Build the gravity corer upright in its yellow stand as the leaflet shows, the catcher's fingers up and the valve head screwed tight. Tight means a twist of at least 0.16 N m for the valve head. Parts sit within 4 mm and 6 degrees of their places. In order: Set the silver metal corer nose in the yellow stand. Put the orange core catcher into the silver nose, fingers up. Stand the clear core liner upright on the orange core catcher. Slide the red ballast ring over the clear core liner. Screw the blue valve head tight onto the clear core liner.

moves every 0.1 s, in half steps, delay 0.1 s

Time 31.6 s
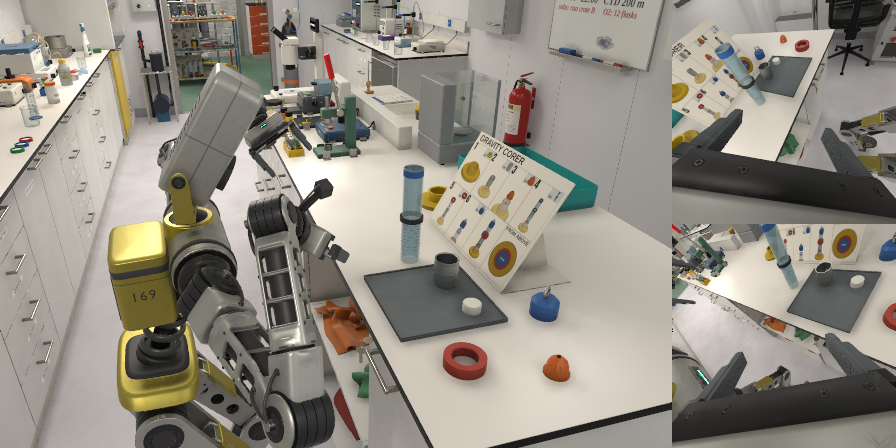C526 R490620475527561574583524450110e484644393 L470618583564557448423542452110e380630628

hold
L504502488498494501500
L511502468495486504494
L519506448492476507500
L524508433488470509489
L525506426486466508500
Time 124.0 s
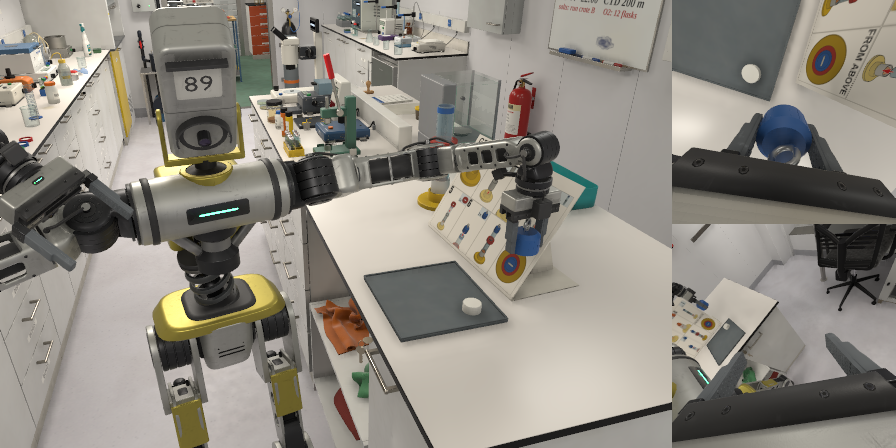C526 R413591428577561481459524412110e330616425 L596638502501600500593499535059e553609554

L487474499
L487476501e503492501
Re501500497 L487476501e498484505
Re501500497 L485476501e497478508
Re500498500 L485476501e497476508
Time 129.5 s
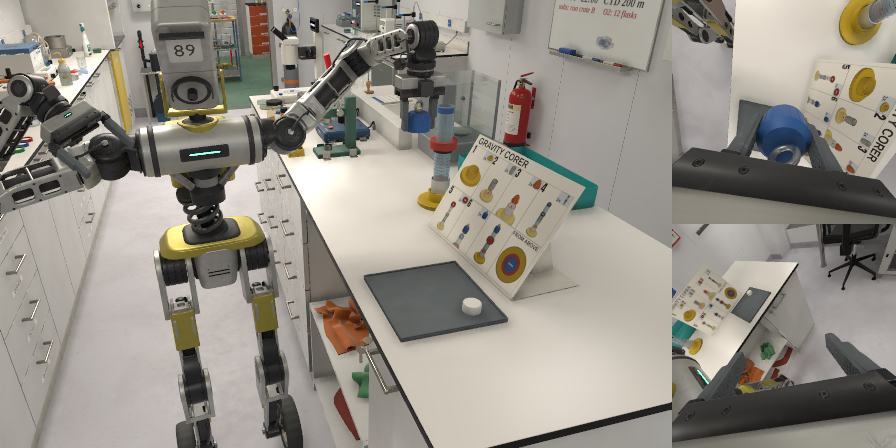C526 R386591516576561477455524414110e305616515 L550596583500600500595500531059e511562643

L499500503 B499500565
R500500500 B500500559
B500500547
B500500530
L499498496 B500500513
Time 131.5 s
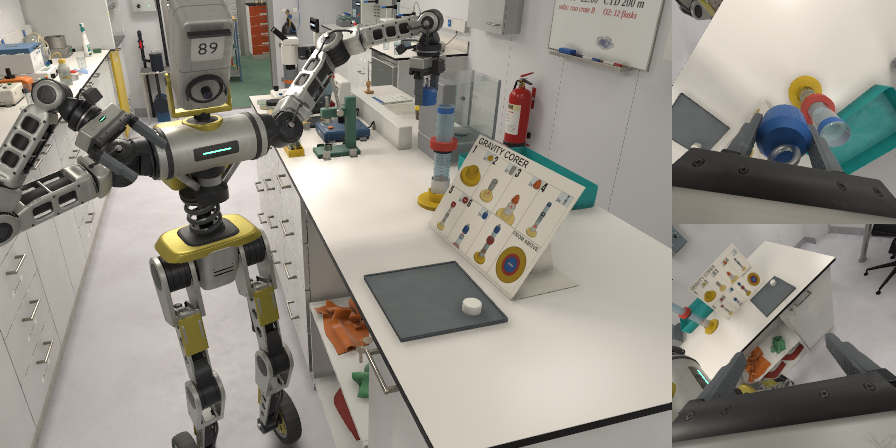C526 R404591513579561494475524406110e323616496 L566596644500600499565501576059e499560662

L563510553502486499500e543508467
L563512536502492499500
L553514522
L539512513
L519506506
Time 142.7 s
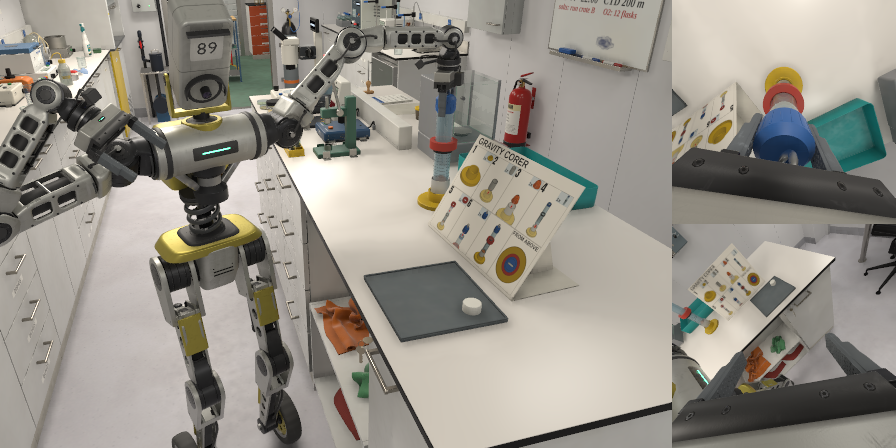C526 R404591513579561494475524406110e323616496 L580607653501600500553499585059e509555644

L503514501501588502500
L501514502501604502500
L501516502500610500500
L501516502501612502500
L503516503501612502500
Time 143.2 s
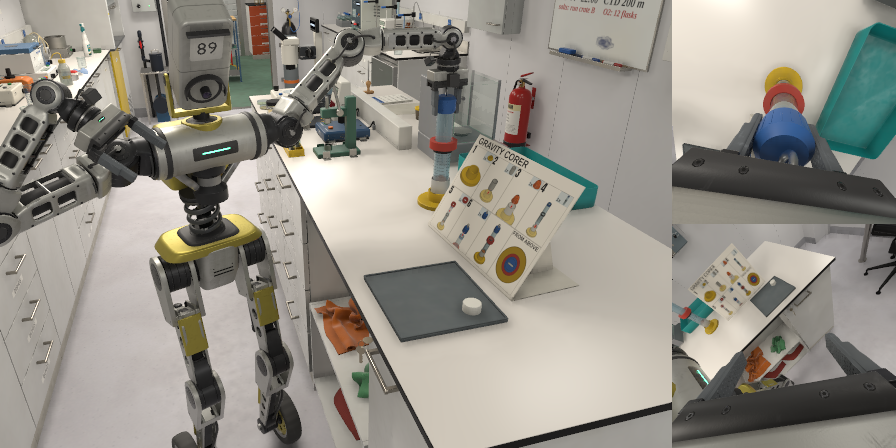C526 R404591513579561495475524406110e323616496 L580607654501600500598499520059e509558648

L503516503501612502500
L503516503501612502500
L503516503501612502500
L503516503500612500500
L503516503500612500500
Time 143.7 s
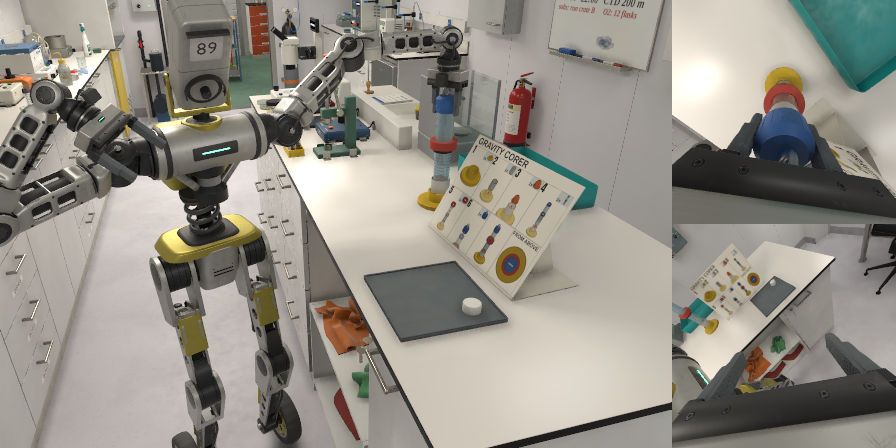C526 R404591513579561494475524406110e323616496 L581608654500600500569499427059e509562653

L503516503500612500500
L505516502502612499500
L504516500502612499500
L505516502500612500500
L505516502500612500500
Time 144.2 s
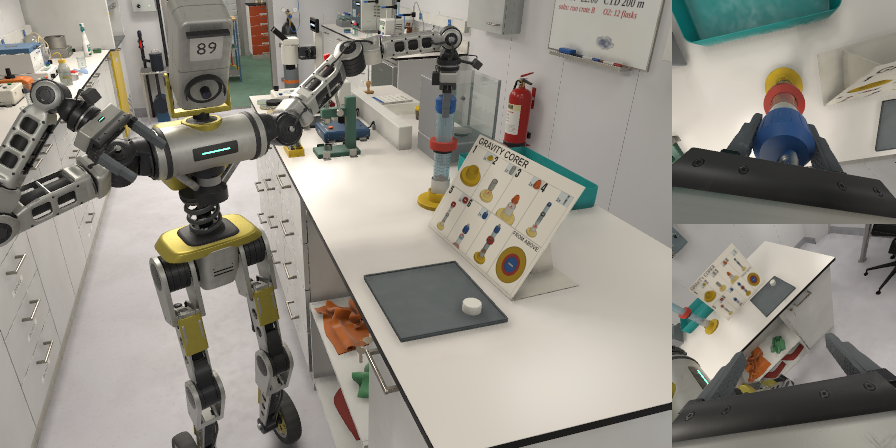C526 R404591513579561494475524406110e323616496 L580608654500600500465500406059e510567657

L504514500500612500500
L504516500502614499500
L504516500500614500500
L504514500500612500500
L506514500500612500500
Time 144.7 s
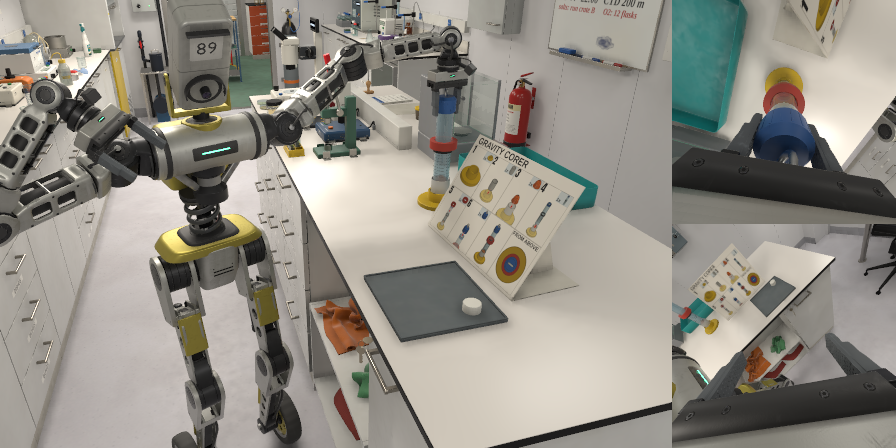C526 R404591513579561494475524406110e323616496 L580608654500600500402500481059e511570659

L504514500500612500500
L504514500500612500500
L504516499500612500500
L504514499500608500500
L504514499500594500500
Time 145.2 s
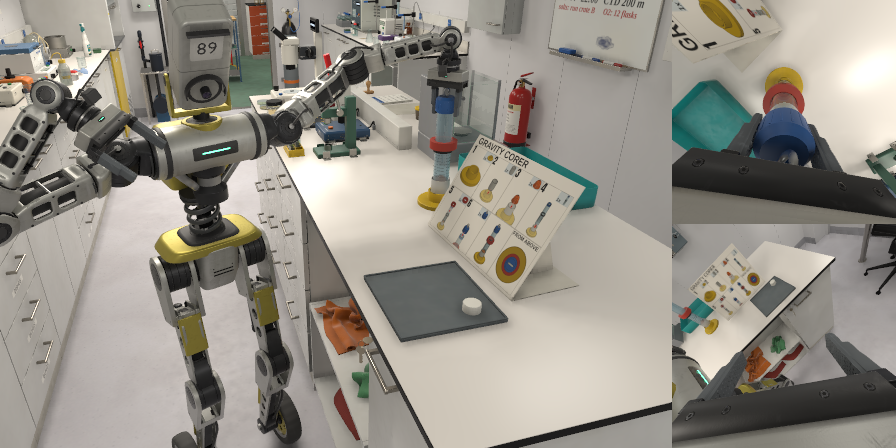C526 R404591513579561494475524406110e323616496 L580608654500600500431500573059e512573661

L504514500500574500500
L504514500500544500500
hold
hold
hold
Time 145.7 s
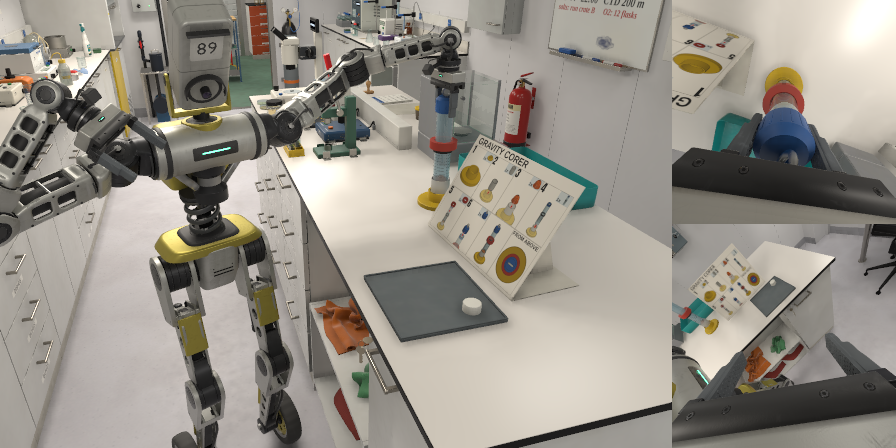C526 R404591513579561494475524406110e323616496 L580608654500600500460500592059e512574661

L504508499
L504502499500500500514
L504500500500500500511
hold
hold
L500500500500496500500
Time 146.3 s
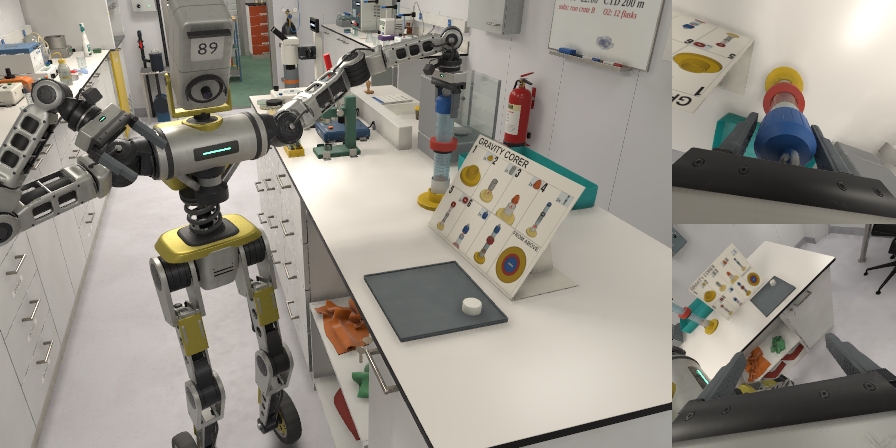C526 R404591513579561494475524406110e323616496 L581608653500600500460500592070e512574661

L500500500500468500500
L500500500500438500500
L500500500500412500500
L501500502500396500500
L501500502500390500500
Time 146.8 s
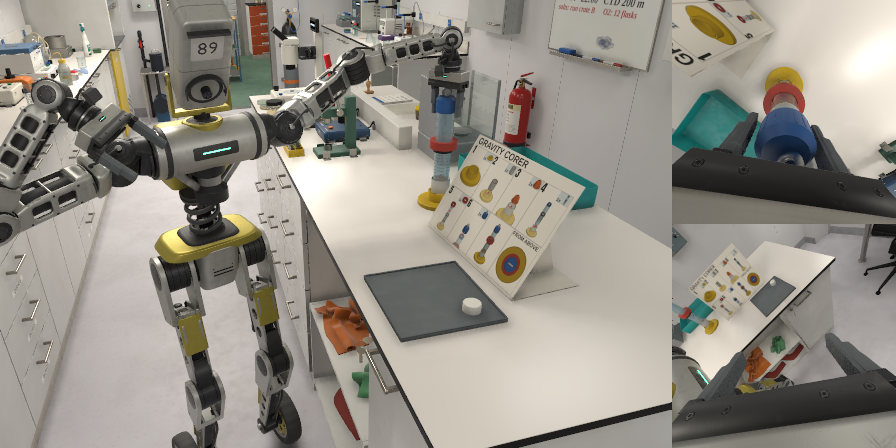C526 R404591513579561494475524406110e323616496 L581608654500600500415500553070e512573660

L501500502500390500500
L500500500499390498500
L500500500499390498500
L500500500500390500500
L500502500500388500500
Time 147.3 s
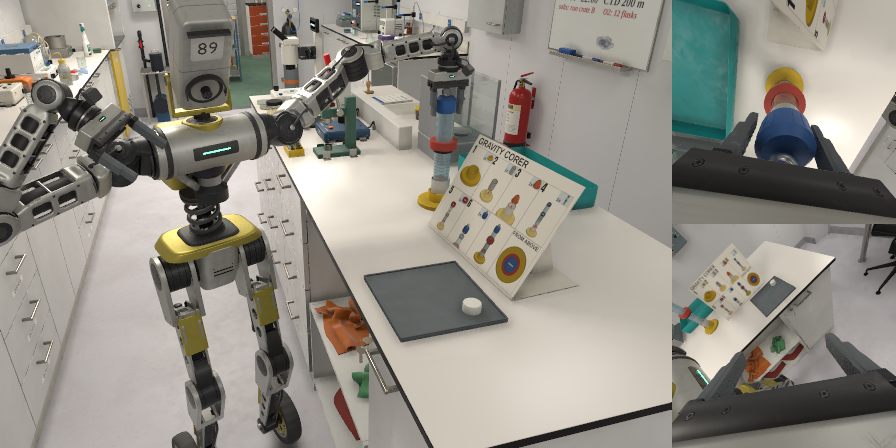C526 R404591513579561494475524406110e323616496 L581608654500600500410500456070e511570659

L500500500500388500500
L498500501500390500500
L501500502500390500500
L500500500500390500500
L500500500500388500500
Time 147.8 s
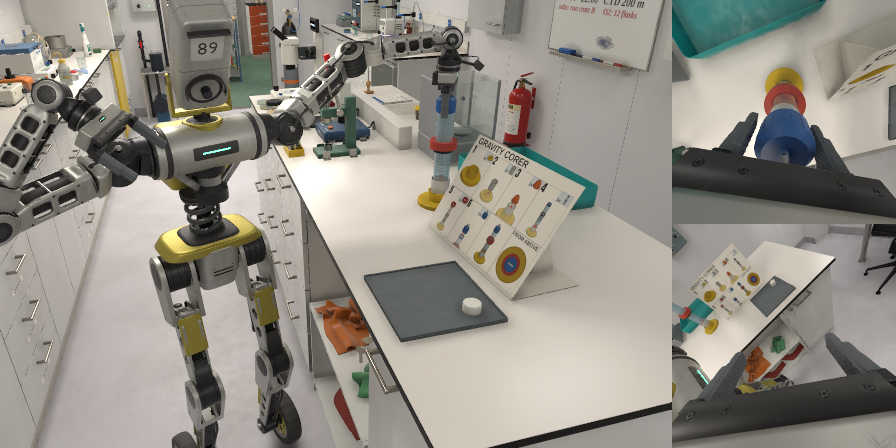C526 R404591513579561494475524406110e323616496 L581608654500600500491500400070e510566656

L500500500500388500500
L498500501500390500500
L500502500500390500500
L500500500500390500500
L500500500500390500500
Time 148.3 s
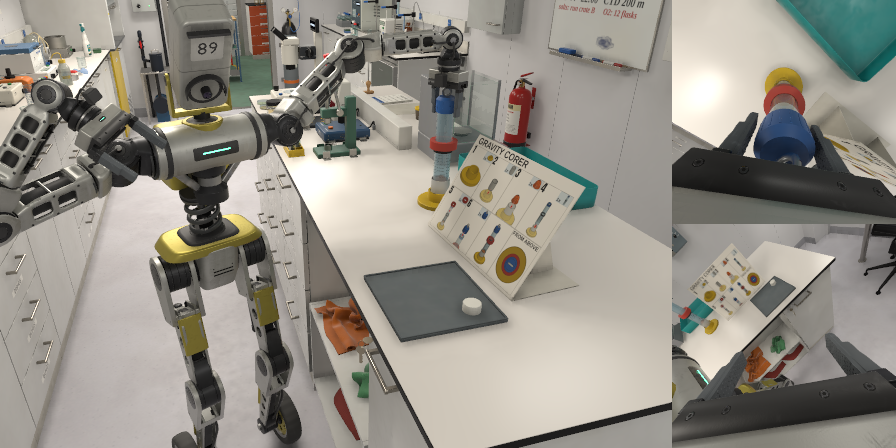C526 R404591513579561494475524406110e323616496 L581608654500600500580500440070e509562653

L500500500500390500500
L500500500500388500500
L499500498500388500500
L499500498500390500500
L500500500500390500500
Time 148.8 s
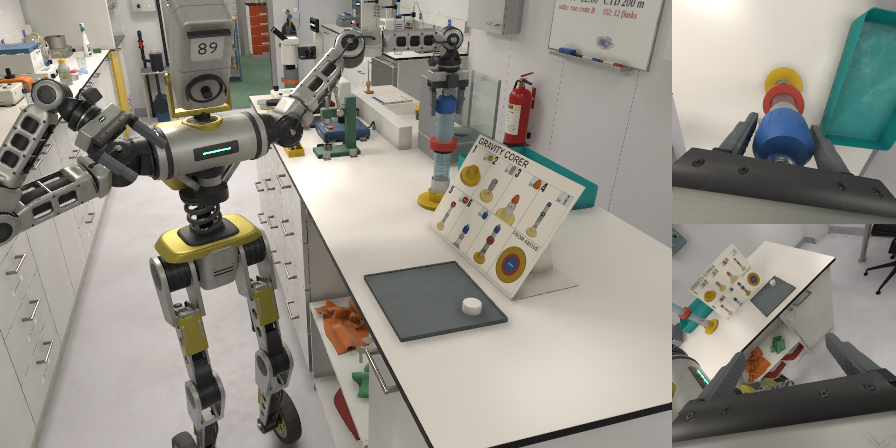C526 R404591513579561494475524406110e323616496 L581608654500600500593500537070e509558648

L500500500500392500500
L500500500500408500500
L500500500500430500500
L500500500498460501500
hold
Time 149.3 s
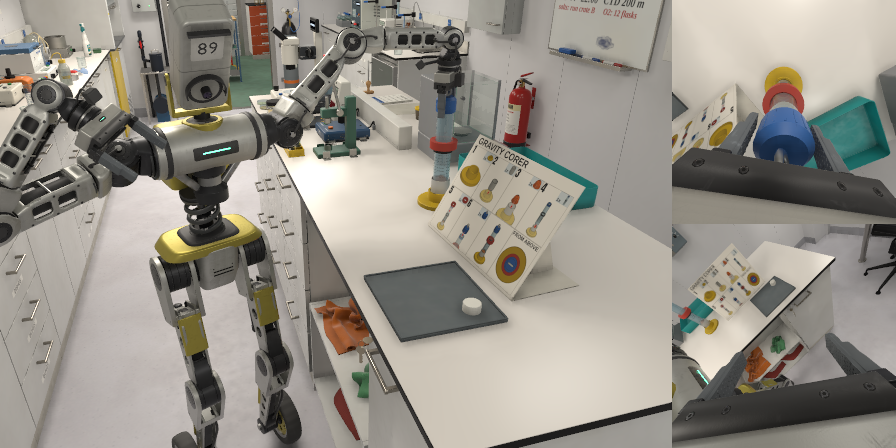C526 R404591513579561494475524406110e323616496 L581608654500600500545500590070e509556644

L500502500500498500500
L500502500500500500460
L500500500500500500460
L500500500500500500460
L500500500500500500490
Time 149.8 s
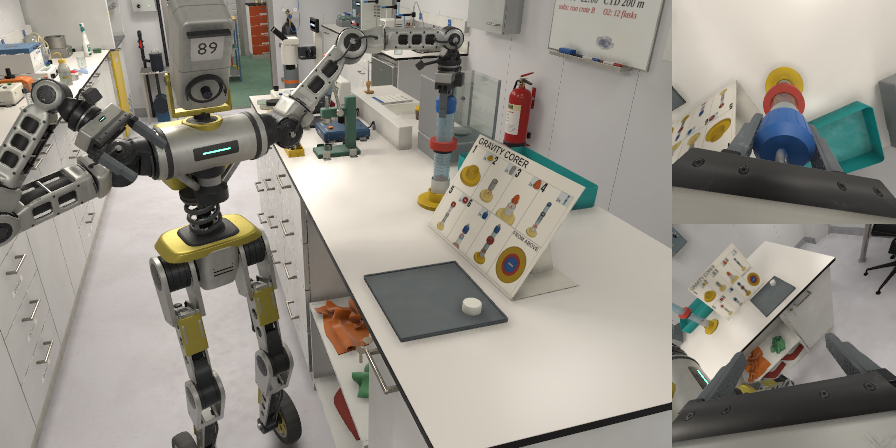C526 R404591513579561494475524406110e323616496 L581608654500600500543500590059e509556644

L500500500500500500490
L500500500500500500490
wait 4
L500508500
L500514500500506500500
L501514502500532500500
L503514501501564502500
L503514501501590502500
L501514502500604500500
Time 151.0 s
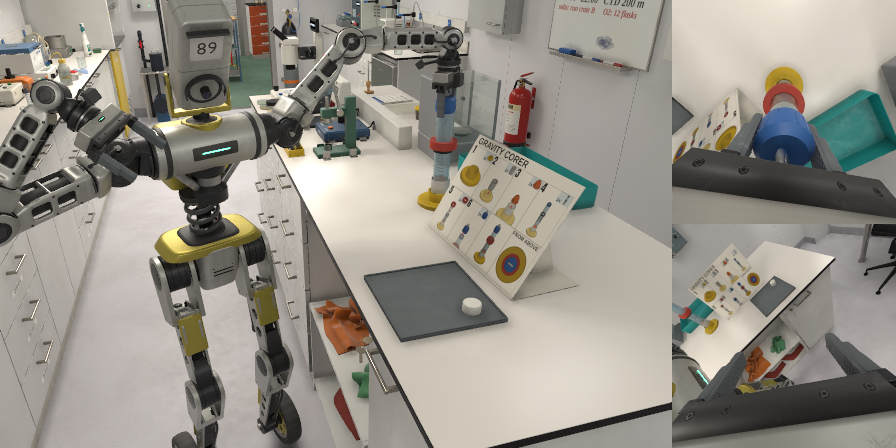C526 R404591513579561494475524406110e323616496 L581608653500600500569500572059e509557646

L501516502500610500500
L503516501500612500500
L503516503501614502500
L503516503500614500500
L503514503500612500500
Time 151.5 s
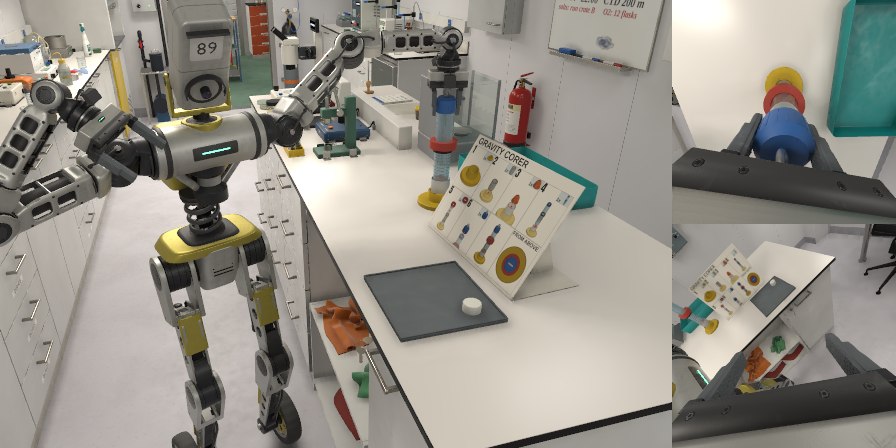C526 R404591513579561495475524406110e323616496 L581608654500600500598500480059e509561652

L503516501500612500500
L504516500500612500500
L504516500500614500500
L505514502500614500500
L505514502500612500500
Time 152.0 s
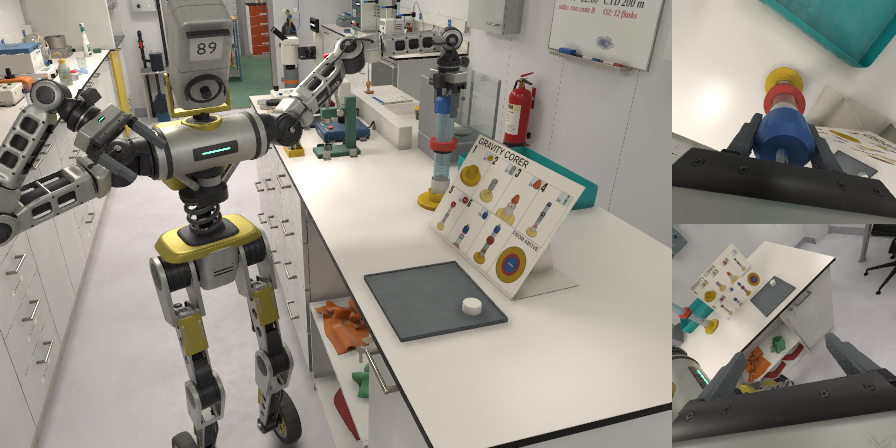C526 R404591513579561494475524406110e323616496 L581608654500600500534500406059e510565656

L504514500500612500500
L504514500500612500500
L504514500500614500500
L504514500500614500500
L504514500500612500500
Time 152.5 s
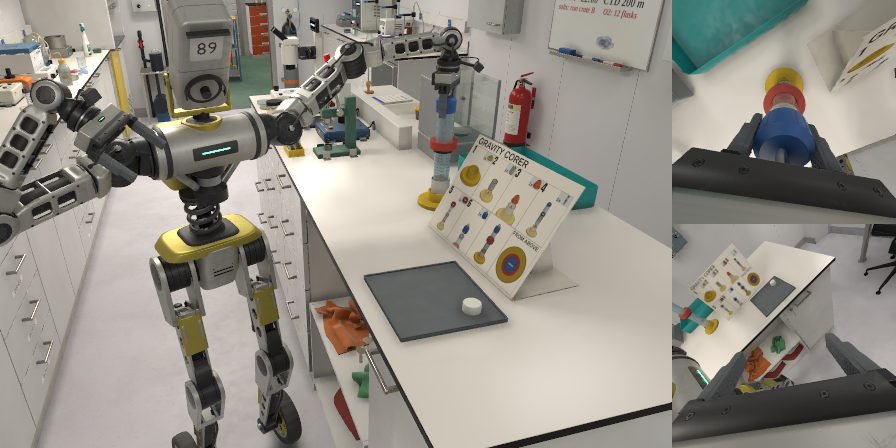C526 R404591513579561494475524406110e323616496 L581608654500600500438500422059e510569659

L504514500500612500500
L504514500500614500500
L504514499500614500500
L504514499500612500500
L504514499500612500500
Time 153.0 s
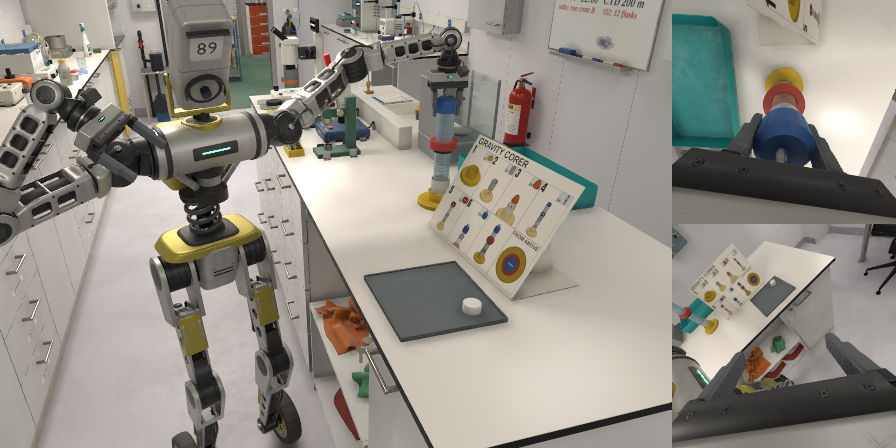C526 R404591513579561494475524406110e323616496 L581609654500600500400500502059e511572660

L504514499500614500500
L504514499500610500500
L504514499500594500500
L504514499501574502500
L504514499501544502500
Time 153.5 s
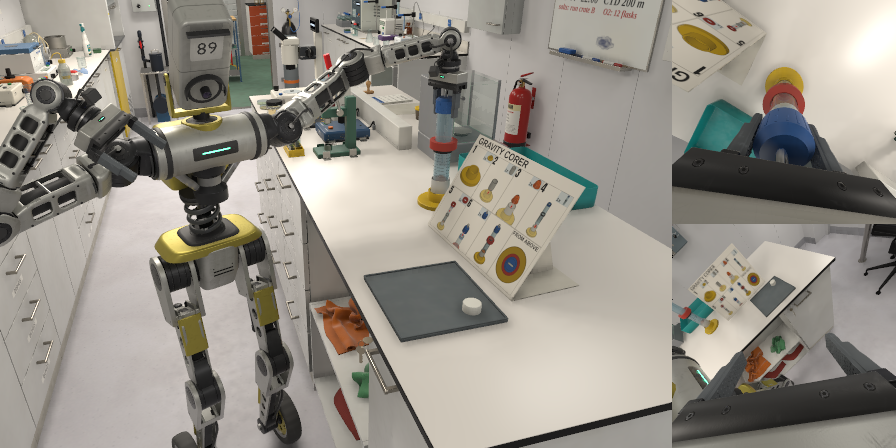C526 R404591513579561494475524406110e323616496 L581609653501600500450500587059e512575661

hold
hold
hold
L503508501
L503502501500502500514
L502502499500502500511
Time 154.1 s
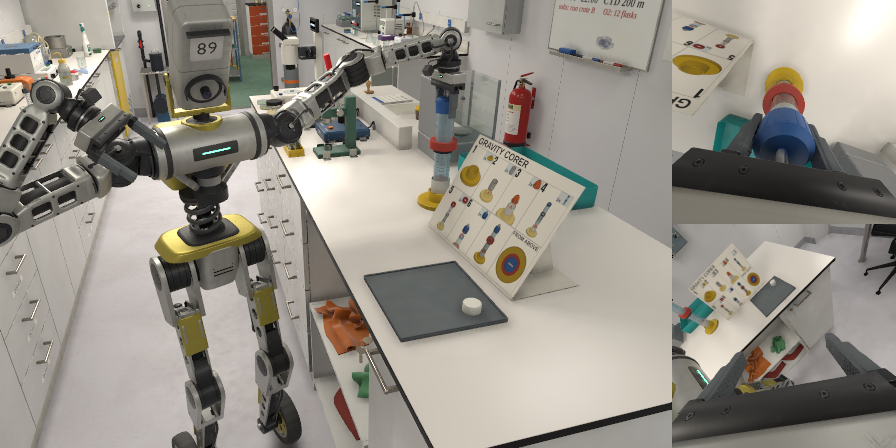C526 R404591513579561494475524406110e323616496 L581609654500600500461500592062e512575661

L502500499500500500500
hold
L500500500500494500500
L500500500500470500500
L500500500500440500500
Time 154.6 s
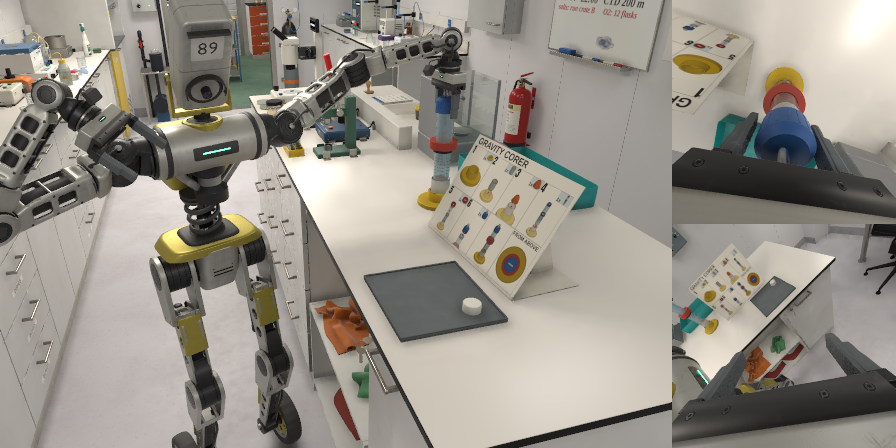C526 R404591513579561494475524406110e323616496 L581609653500600500458500591070e512575661

L500502500500414500500
L500502500500398500500
L501500502500392500500
L503500501500392500500
L501500502500392500500
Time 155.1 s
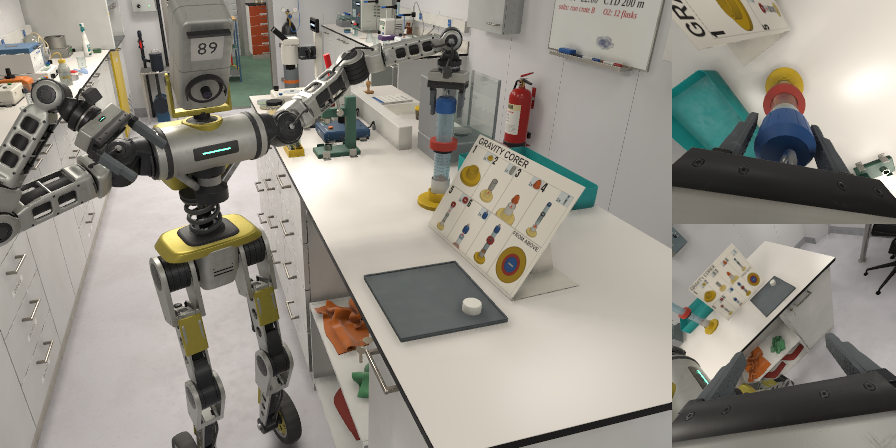C526 R404591513579561494475524406110e323616496 L581609654500600500407500538070e512573660

L500500500500392500500
L500500500500392500500
L500500500500392500500
L500500500500392500500
L498500501500392500500
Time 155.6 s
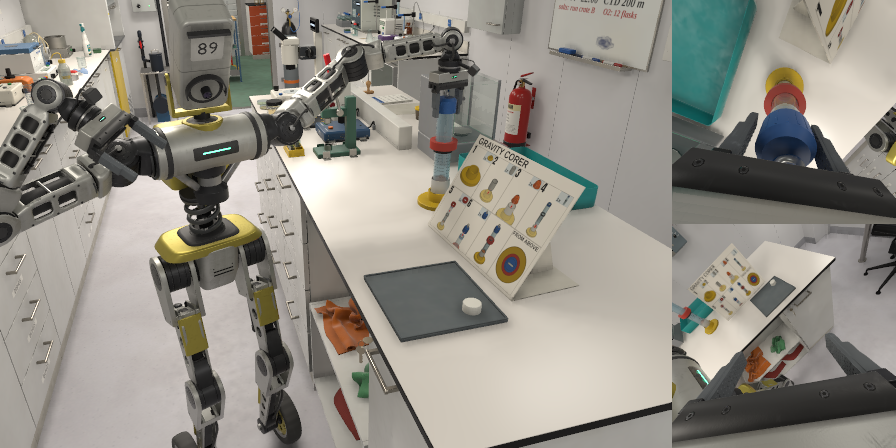C526 R404591513579561494475524406110e323616496 L581609654500600500418500443070e511570659

L501500502499392498500
L500502500500392500500
L498500501500392500500
L500500500500392500500
L500500500500392500500
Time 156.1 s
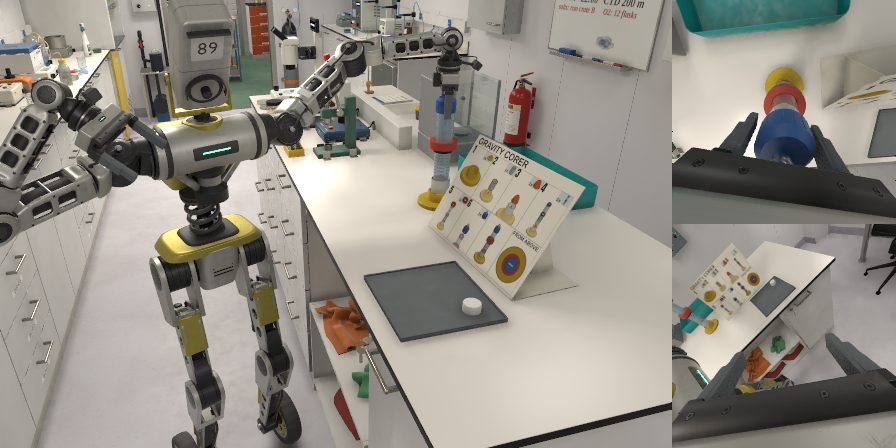C526 R404591513579561494475524406110e323616496 L581609654500600500513500401070e510565656

L500500500500396500500
L500502500500410500500
L498500501500430500500
L500500500500460500500
hold
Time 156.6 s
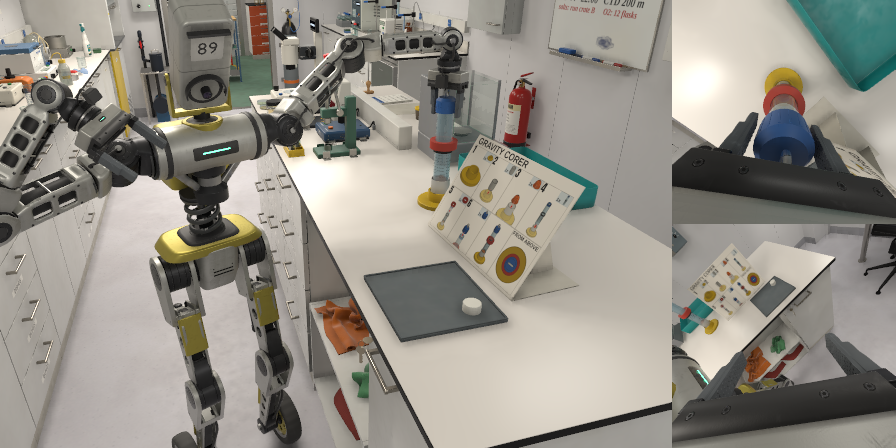C526 R404591513579561494475524406110e323616496 L581609654500600500580500440070e509562654

hold
L500500500500500500460
L500500500500500500460
L500500500500500500460
L500500500500500500490
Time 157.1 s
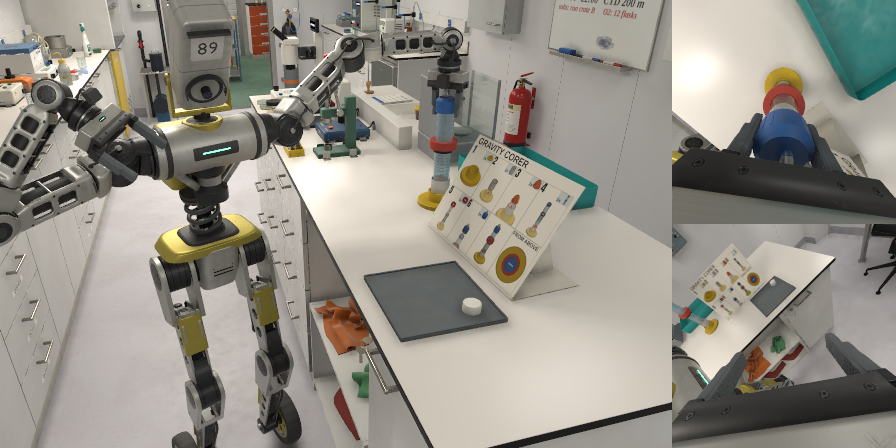C526 R404591513579561494475524406110e323616496 L581609654500600500582500442059e509562653

L500500500500500500490
L500500500500500500490
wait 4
L500514500
L500524500
L500532500
L503538501501506502500
L504538500500528504500
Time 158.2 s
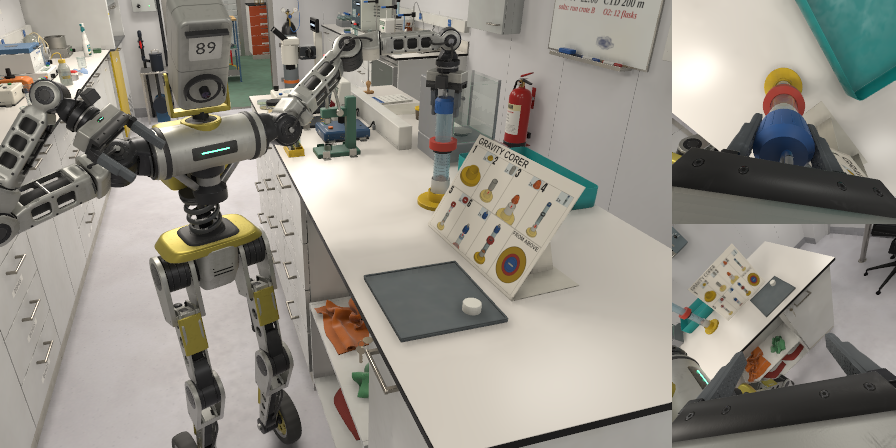C526 R403591513579561494475524406110e323616496 L580609654502600500582499442059e508562654

L505538502500552504500
L505538502501574504500
L504538500501588504500
L506538500501594504500
L507538502501594504500
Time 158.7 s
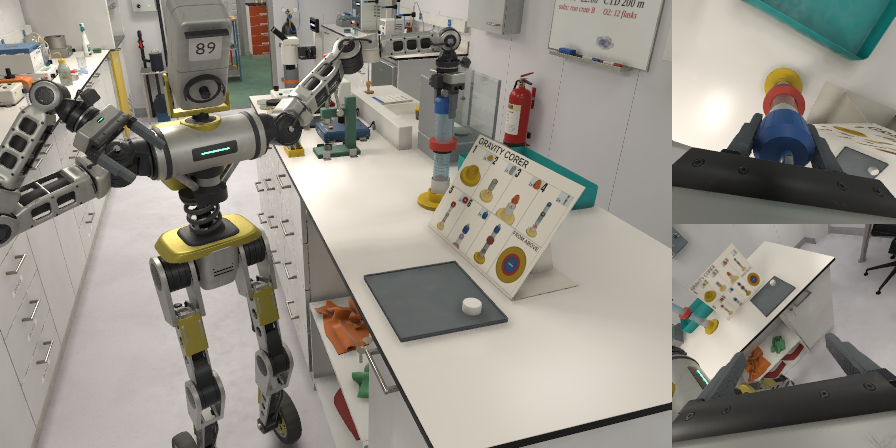C526 R403592513579561495475524406110e323616496 L580609653502600500529500404059e509565657

L507538502501594504500
L505538502501594504500
L507538502501594504500
L507538502501594502500
L507538502501594502500
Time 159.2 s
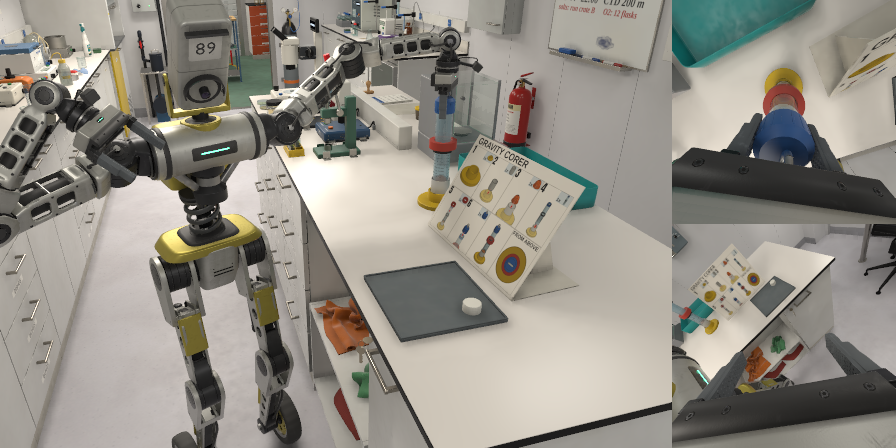C526 R403592513579561495475524406110e323616496 L580609653501600500455500411059e510568659

L507538502501596502500
L509538501501596504500
L509538501501594504500
L509538501501594502500
L507538502501594502500
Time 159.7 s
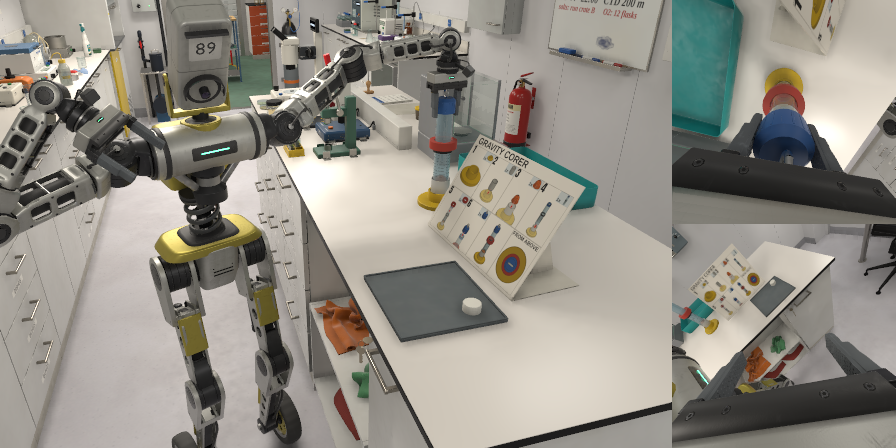C526 R403592513579561495475524406110e323616496 L580609653501600500401501483059e511572661

L509538501501596502500
L509538501501596502500
L509538501501596502500
L509538501501596502500
L509538501501596502500
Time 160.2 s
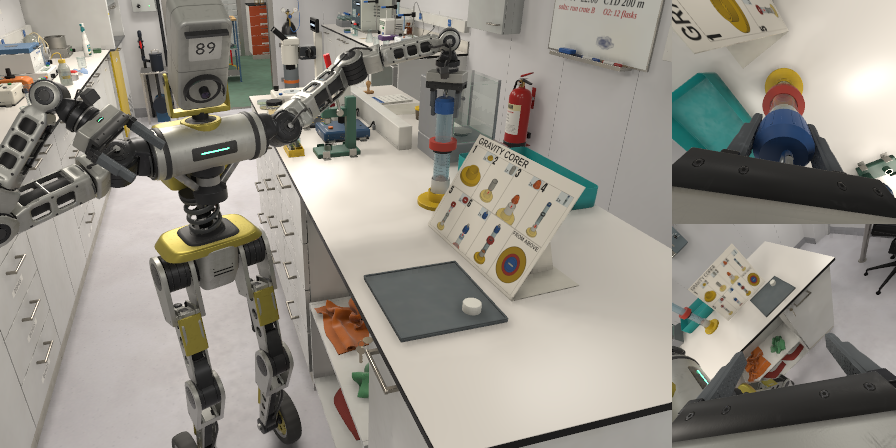C526 R403592513579561495475524406110e323616496 L580609653501600500422501562059e511574662

L509538501501594502500
L509538501501582502500
L509538501501564502500
L510538498501538502500
hold
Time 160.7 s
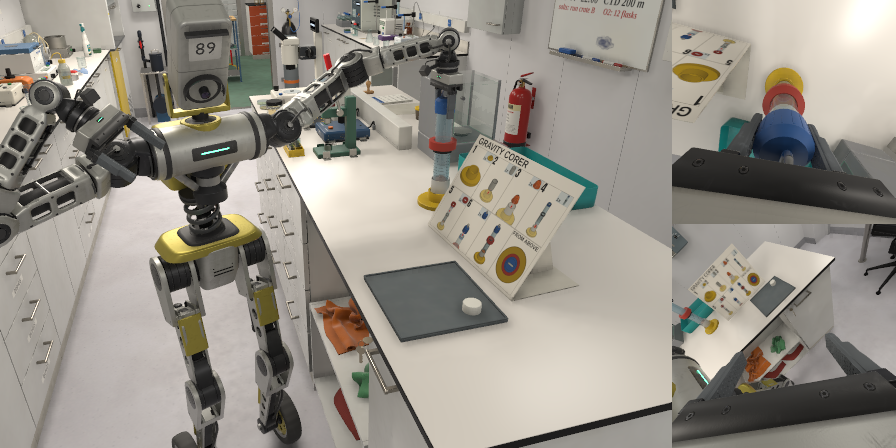C526 R403591513579561495475524406110e323616496 L580609653501600500472500596059e512576663

hold
hold
L509520501
L511504500501504502531
L508502499
hold
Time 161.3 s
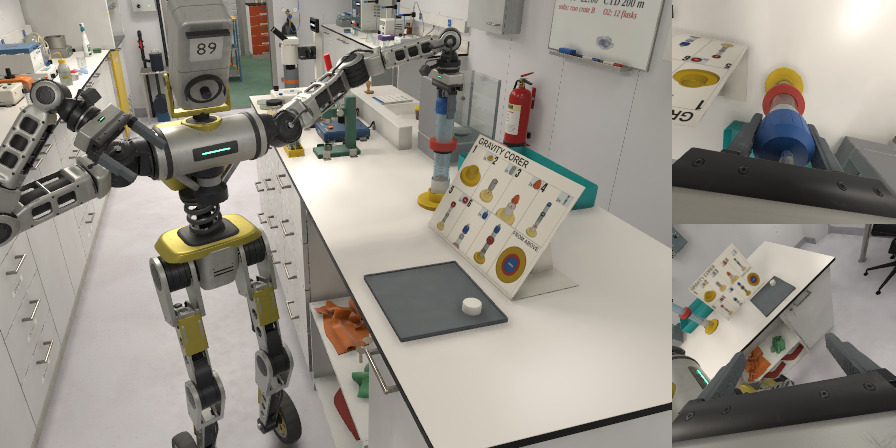C526 R404591513579561494475524406110e323616496 L581609653500600500474500597086e513575661

L500502500
L498500501
L483488496
L462476491e469480520
L436470484e443462530
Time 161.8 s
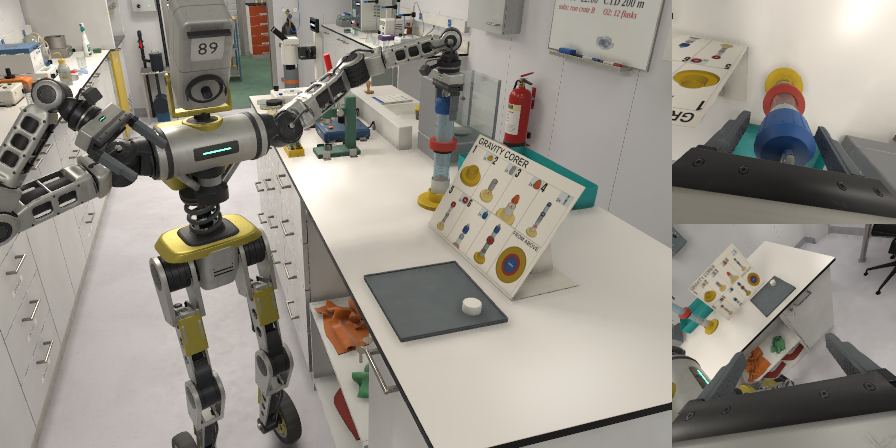C526 R404591513579561494475524406110e323616496 L579607652500600500475500597090e509574664

L416470481500500500510e429464540
L408468477e429474540
L411466474498500501507e437480530
L422466476
L434468478499500503503
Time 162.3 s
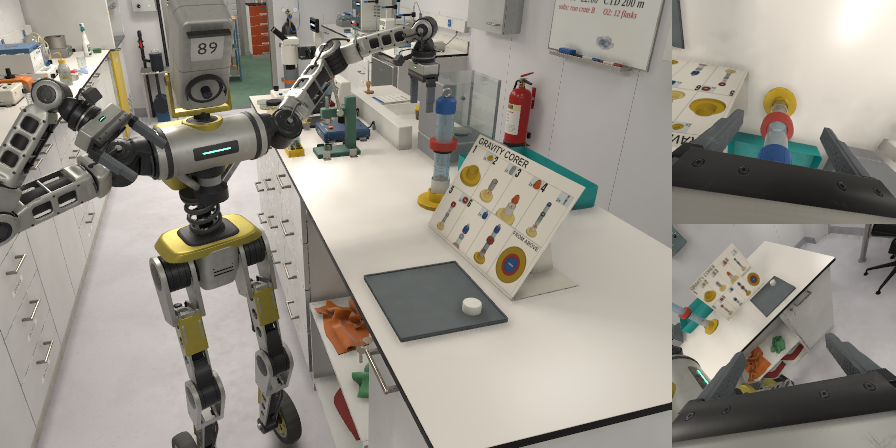C526 R404591513579561494475524406110e323616496 L559600647501600500475500597107e494567671

L451476484
L468484489
L485492495
L495498498500500500500
hold
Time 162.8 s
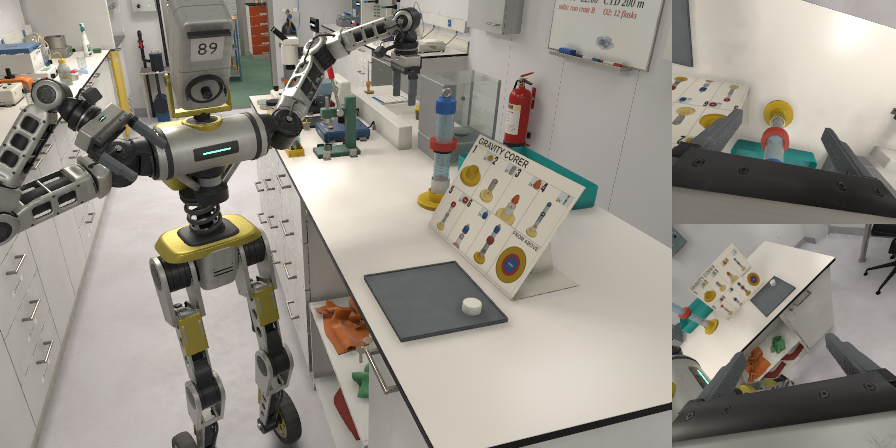C526 R404591513579561494475524406110e323616496 L547594643500600500475500597110e487565673

hold
hold
hold
hold
hold
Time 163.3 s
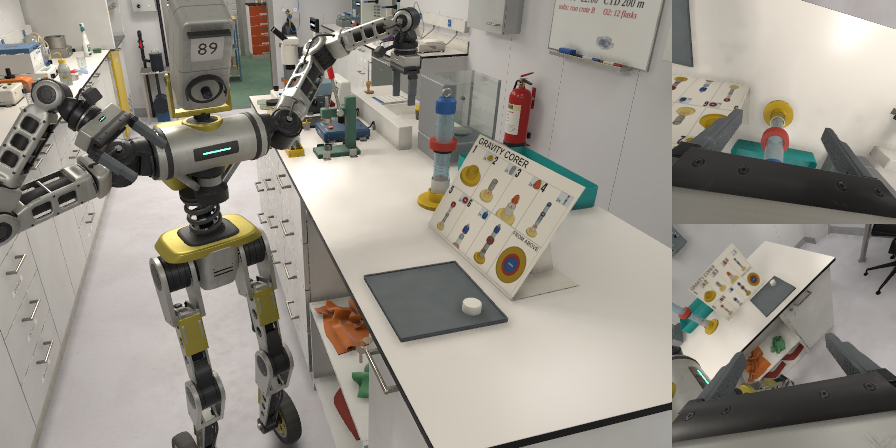C526 R404591513579561494475524406110e323616496 L547594643500600500474500597110e487565673

hold
hold
hold
hold
hold
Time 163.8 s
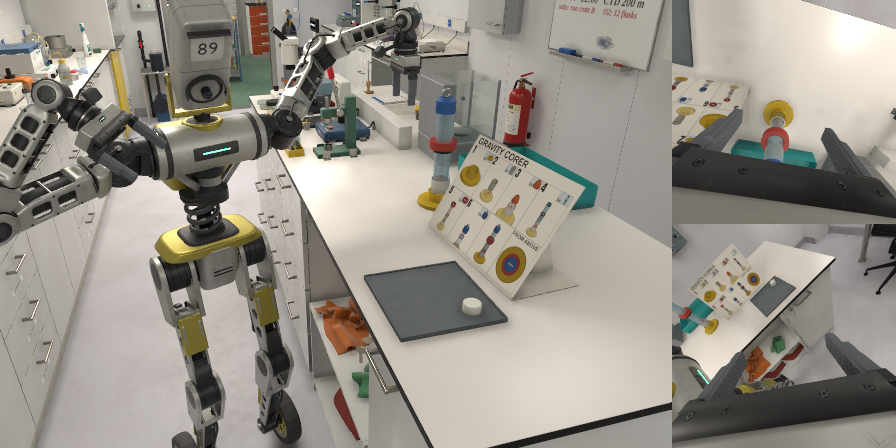C526 R404591513579561494475524406110e323616496 L547594643500600500474500597110e487565673

done
